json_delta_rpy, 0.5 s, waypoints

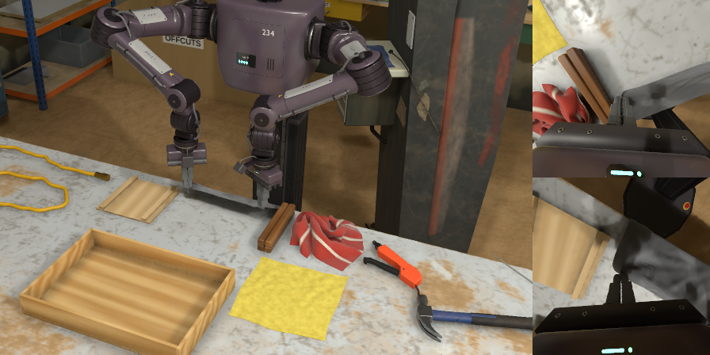R 382 -111 77, -1 0 -100, -54 84 0, 2. L 384 127 76, 0 1 -100, -52 -86 -1, 2. Base. Camera 1833 669 1114, -80 -29 -53, -37 93 3

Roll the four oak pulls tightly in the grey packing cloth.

{"right": {"position": {"x": 69.0, "y": -0.4, "z": -19.4}, "rotation": {"roll": 0.2, "pitch": -0.6, "yaw": -7.0}, "grip": 0.04}, "left": {"position": {"x": 68.0, "y": 0.2, "z": -19.7}, "rotation": {"roll": -0.1, "pitch": 0.1, "yaw": -3.9}, "grip": 0.04}}
